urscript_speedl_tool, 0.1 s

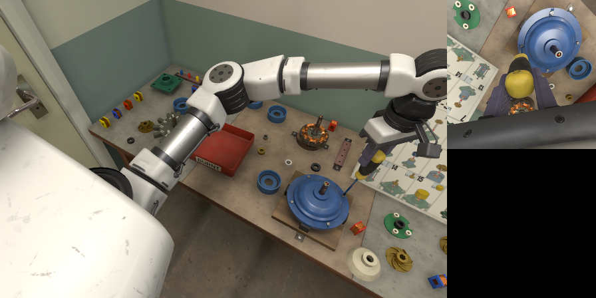R 339 465 351, -1 100 0, -96 -1 -29, 30. Base. Camera 1499, 0 77 63, 100 1 0

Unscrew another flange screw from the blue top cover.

speedl(in_tool([0.001, -0.007, 0.004, 0.00, -0.01, 2.13]), a=5)
rq_move(208)
set_base([0.000, 0.000, 0.00])
